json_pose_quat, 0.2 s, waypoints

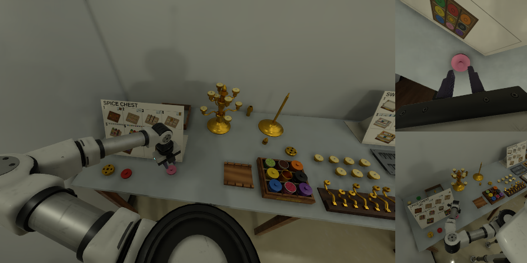R 604 133 66, 0 -1 -100, 61 -79 0, 30. Base. Head 0 48. Camera 249 0 697, 67 0 -74, 0 -100 0
{"arm": {"position": [0.604, 0.133, 0.066], "rotation": [0.002, 0.947, 0.320, -0.003], "gripper": 0.030}, "base": [0.000, 0.000, 0.000], "head": [-0.001, 0.839]}

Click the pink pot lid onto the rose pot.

{"arm": {"position": [0.605, 0.134, 0.051]}, "head": [0.002, 0.841]}
